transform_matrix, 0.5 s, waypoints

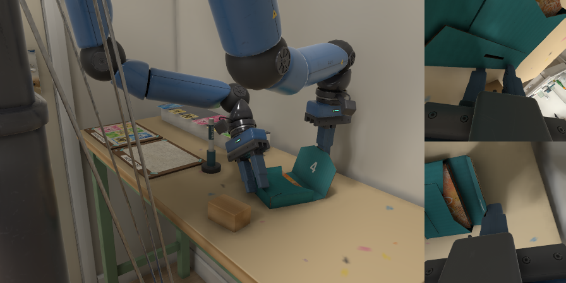R 533 -95 86, -1 1 -100, 95 -30 -2, 0. L 352 -60 33, -20 -63 -75, 21 -78 59, 27. Base. Camera -168 -605 410, 55 76 -34, 81 -59 0
right matrix: 0.302 0.953 -0.013 0.533 0.953 -0.302 0.013 -0.095 0.008 -0.016 -1.000 0.086; gripper: 0.000
left matrix: 0.958 0.208 -0.196 0.352 0.040 -0.777 -0.628 -0.060 -0.283 0.594 -0.753 0.033; gripper: 0.027
base: 0.000 0.000 0.000

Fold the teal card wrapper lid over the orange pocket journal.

right matrix: 0.302 0.948 -0.095 0.512 0.953 -0.300 0.033 -0.088 0.003 -0.101 -0.995 0.057; gripper: 0.050
left matrix: 0.957 0.204 -0.206 0.350 0.037 -0.790 -0.611 -0.059 -0.287 0.578 -0.764 0.027; gripper: 0.026
